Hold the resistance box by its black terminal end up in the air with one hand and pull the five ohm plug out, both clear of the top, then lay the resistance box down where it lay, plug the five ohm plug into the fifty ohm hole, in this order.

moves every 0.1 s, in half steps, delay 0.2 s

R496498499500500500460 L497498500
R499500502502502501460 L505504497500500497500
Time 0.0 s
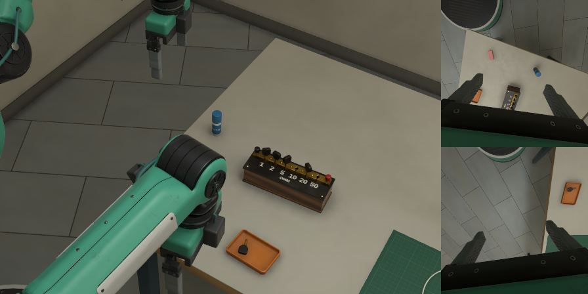C546 R495708390500600500539500592110e433666322 L480709518501600500538500592110e411644580

R500504506507504504460 L518514492497502495500
R501508514512506508460 L537528487494502489500
R503514518516510512468 L560542483490502481500
R503518524521514516500 L574552479488504477500
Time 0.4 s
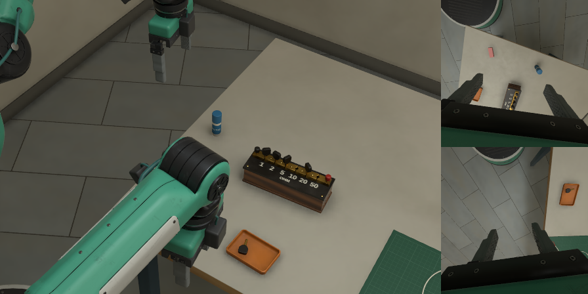C546 R495709391497600505541497591041e434668322 L485713516505600497539501592110e414647581

R505516525524516515500 L579558476488504474500
R505516525524516515500 L580558474488504474500
R503518527525516517500 L580556474488504474500
R505516528525516517500 L582558476488504474500
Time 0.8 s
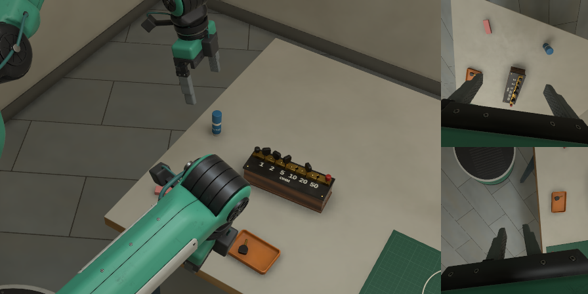C546 R497713397486596523553488584030e436675324 L503726512522597488542502591110e425657582

R505516528525516517500 L582558476490504472500
R505516528525516517500 L578560477490504472500
R506516527525516517500 L573562476488504474500
R507514525524516515500 L557568480490504478500
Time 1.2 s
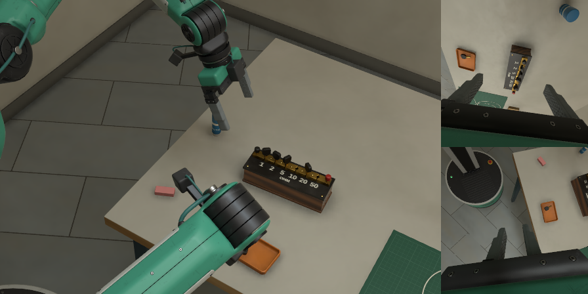C546 R499717404478588543565480574030e437685325 L521739506540589479545501589110e435672583

R506512524522516514500 L539574486493502481500
R503510518518512513500 L521564491496502486500
R501506514512508508500 L508546494497500492500
R499502507507504504500 L503526497498500496500
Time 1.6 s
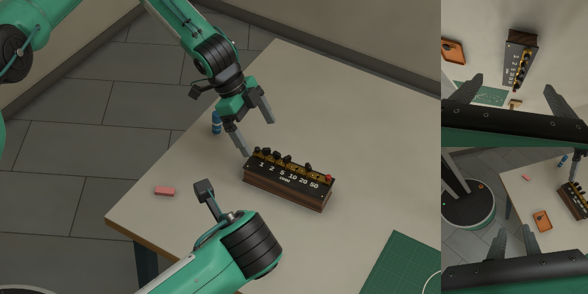C546 R501720409474576559575477562030e438693326 L531755503550582473548500588110e440684581

R497500503
hold
hold
hold
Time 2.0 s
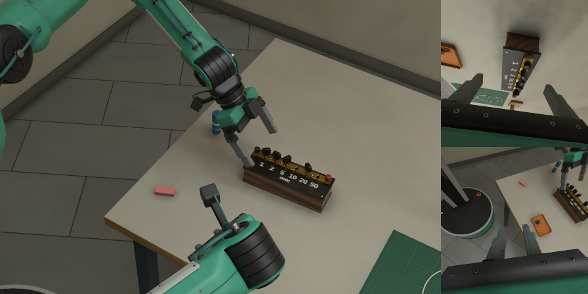C546 R501721410474574562576476560030e438695326 L532758503551581472548500588110e441686581

hold
hold
R494496498 L496496499
hold
L496496499
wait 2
L501510498498500499482
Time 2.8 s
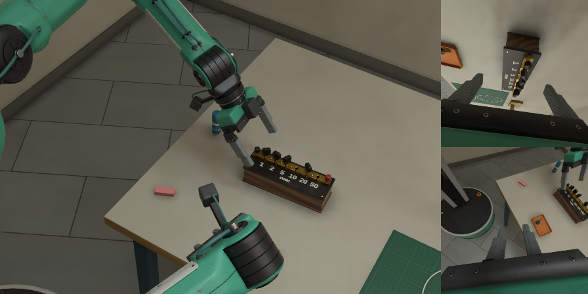C546 R501720410474574562576476560030e438695326 L532758503551581472548500588110e441685581

L505526497
L511546496
L515562495
L517566493501498498500
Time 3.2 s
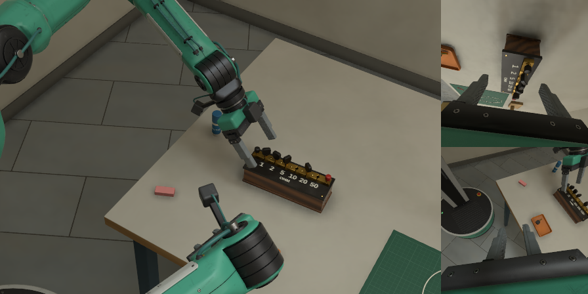C546 R501720410474574562576476560030e438695326 L533764502552581471548500588092e442690580

L517558493500498497500
L514544493
L508528494
L503512497
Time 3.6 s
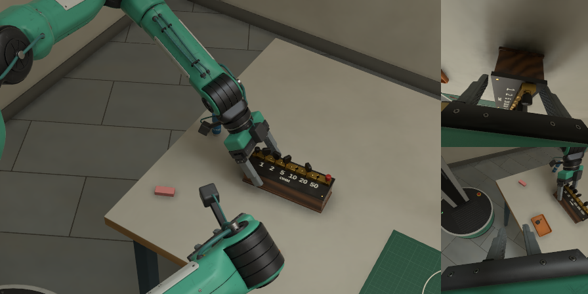C546 R501720410474574562576476560030e438695326 L538778501553580472547500588092e445702578

L498502499
hold
hold
R497498500500500500492 L498496499500500500460
L498498499500500500460
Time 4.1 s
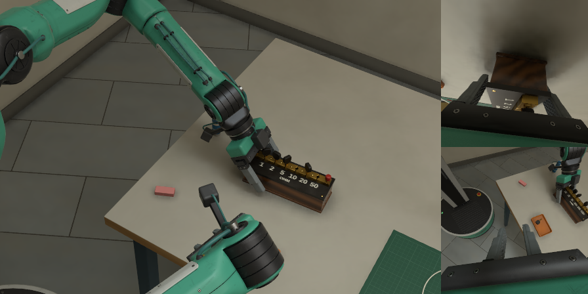C546 R501720410474574562576476560030e438695326 L538780501553580472547500588092e446704577

L497498500500500500460
L497498500500500500460
L497494500500500500490
R497500503502502501500 L497484500500500500490
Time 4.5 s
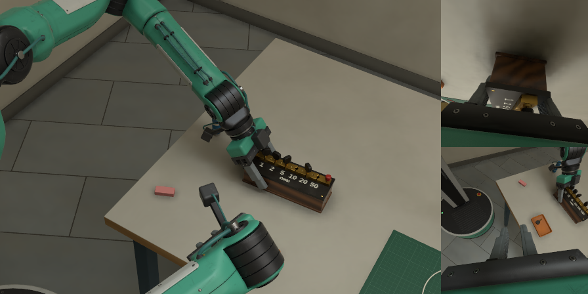C546 R501720410474574562576477560022e438695326 L539780501553580472547500588070e446704577

R498502506503502503500 L497468497500502500490
R498502509506502502500 L497446492498508499500
R497502513507504504500 L492436488498518496500
R498504517509506505500 L488436484498528496500
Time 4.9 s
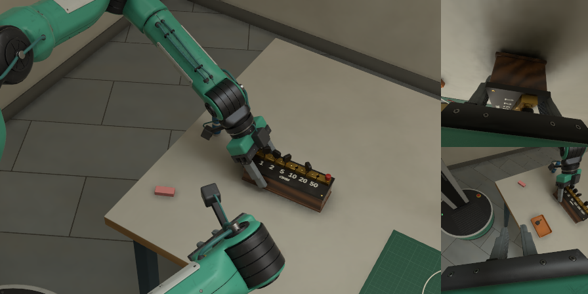C546 R501721411473573563577477559022e438696327 L538776501551581472548500588070e446702578

R500506524510508506500 L486446480500534497500
R502510528512508508500 L489454480500534497500
R502510528513508509500 L487462478497536497500
R503510527513510509500 L486466480497536497500
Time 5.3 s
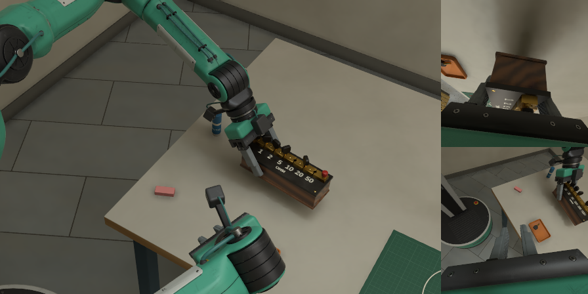C546 R502723416473567570581476554022e439700329 L536765497543581461567500574070e445696579

R502510528513510509500 L484472478497536497500
R502508528513508509500 L484476478497536497500
R502508528513508509500 L486478480497536497500
R502508528515510507500 L484480481498536499500
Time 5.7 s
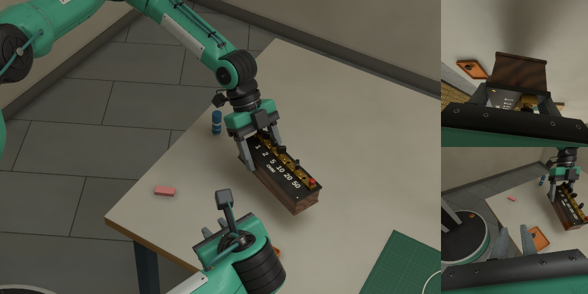C546 R503725423474557578586478546022e439706332 L533759492530581450585500552070e446697578

R502510528515510507500 L484484481498534499500
R503508527513508509500 L483484480497534497500
R503508527513508509500 L483486483497536497500
R502508528513510509500 L483488483497536500500
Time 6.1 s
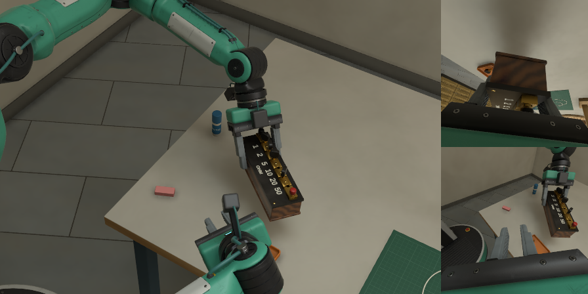C546 R505728429476547585590479537022e439713335 L530757488515581443597500526070e448702576

R500508527513510509500 L484486481497536500500
R502508525513508509500e500522518 L483486480497536500500
R503508527513508509500 L483488483498534499500
R503510527513510509500 L483490483496536499500
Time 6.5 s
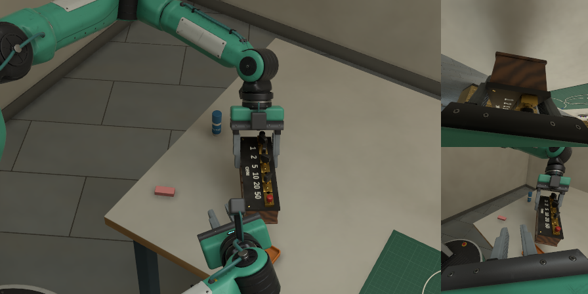C546 R506730435479536591594483529022e438719338 L527755485498581441600500497070e453709572

R503508527513510509500 L483490483496536499500
R503508527513510509500 L483490483497536500500
R503508527515510507500 L483492486499536502500
R503510527515508507500 L482492484496534502500e530518468
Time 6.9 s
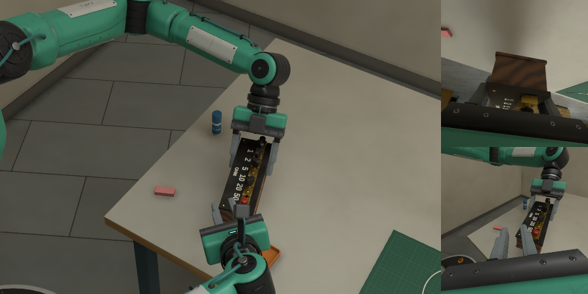C546 R508732442483525595597487521022e437725342 L523754481482581444595500469070e458715566

R503508527513508509500 L483492483496534502500e528518468
R502508528513510509500 L483492486496536502500e531518464
R503508527513510509500 L483494486496536502500
R503508524513508509500 L485494487497536500500
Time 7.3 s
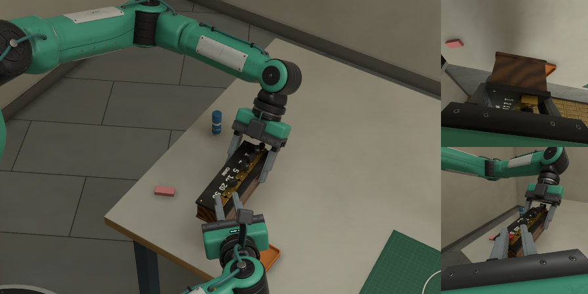C546 R510735448488514598599492513022e436732346 L520754478466580451582500443070e464718559

R503506521512508508500 L485494487499534502500
R503504518509506505500 L486494488497530503500
R501504514507504504500 L488492490497526503500
R499502510505504504500 L491494492499520502500e520500477
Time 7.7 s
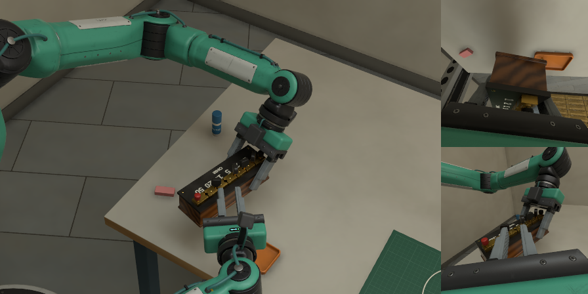C546 R511737453494504600600498507022e434737351 L517754476454580462564500423070e469721552

R498500509503504503500 L492494493499512502500e513494488
L494492498497504503500e507498492
Le504500495
L497494500497500503500
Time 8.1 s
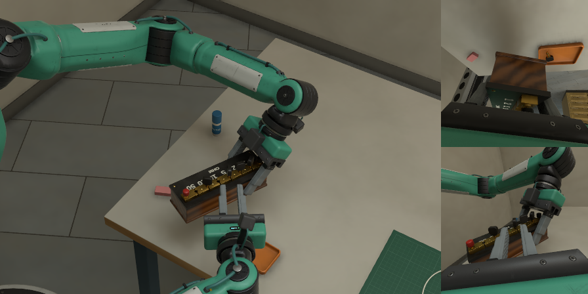C546 R512738456496501600600500504022e434739353 L516754474449580468553500415070e472721550

R497498497
hold
hold
L497494497
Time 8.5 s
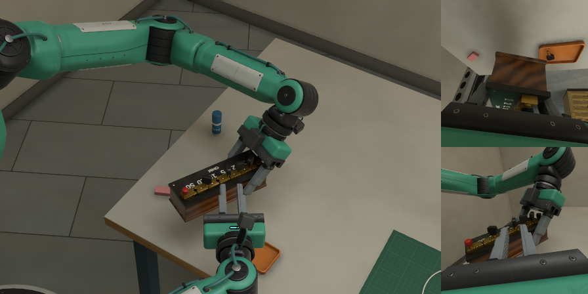C546 R512738455496501600600500504022e434739353 L516754474448579468553500415070e472720550

hold
L496494499
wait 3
R495500515502500501500
R492504530500500503500
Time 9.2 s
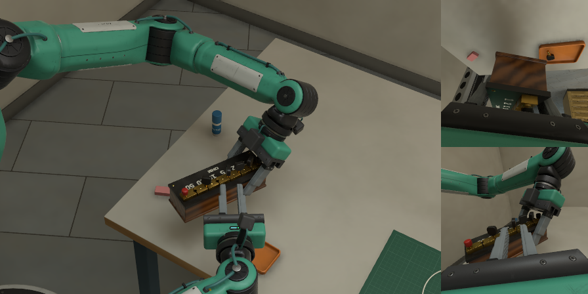C546 R512738456496501600600500504022e434739353 L516754474448579468553500415070e472721550

R490504539
R493504539499498502500
R492504533
R495504524
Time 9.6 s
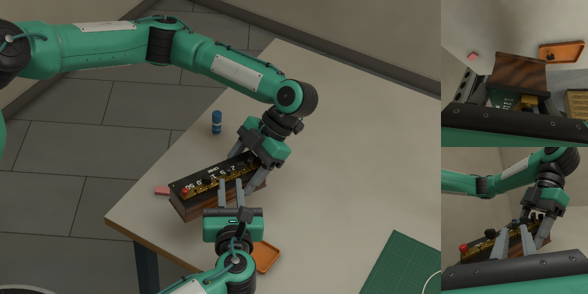C546 R511739462496500600600501504022e435739358 L516754474448579468553500415070e472721550

R495500515
hold
hold
hold
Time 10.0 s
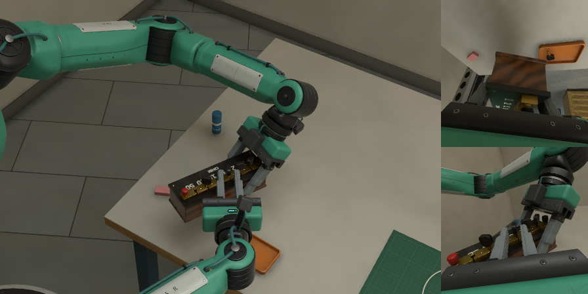C546 R511740467495501600600502505022e435739361 L516754474448579468553500415070e472721550

R497498497
hold
hold
R497496497
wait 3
R496498499500500500478
hold
hold
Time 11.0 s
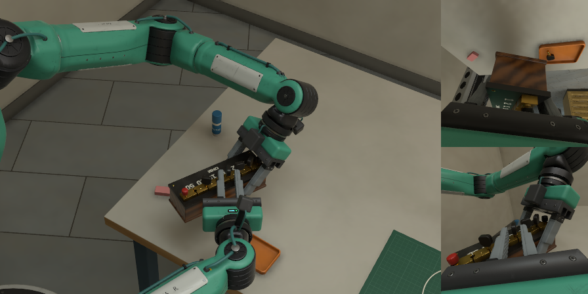C546 R511740467495501600600502505022e435739361 L516754474448579468553500415070e472721550

hold
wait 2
R496494499
R496490499
R496484499
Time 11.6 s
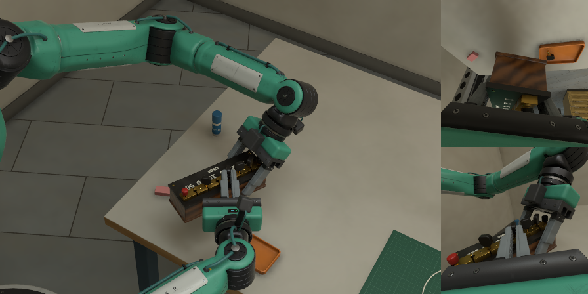C546 R511740467495501600600502505007e435739361 L516754474448579468553500415070e472721550

R496482499
R496478499 L497498500500500503500
R496476499
R496464499
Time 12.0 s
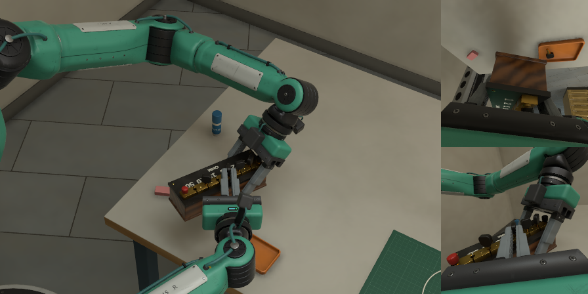C546 R511739467496502600600503504007e436738360 L516753474448578466552499415070e472720550

R496446499
R496432499
R497456497
R497468497
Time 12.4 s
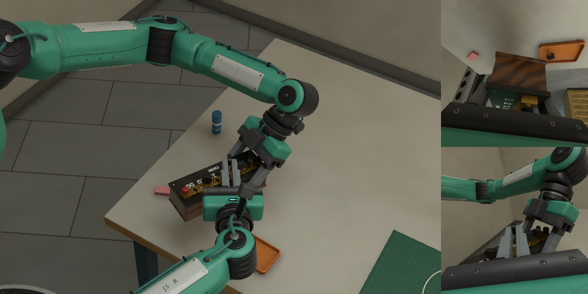C546 R511730467495501600600502505007e437735359 L516754474448579468553500415070e472721550

hold
hold
R497498500
hold
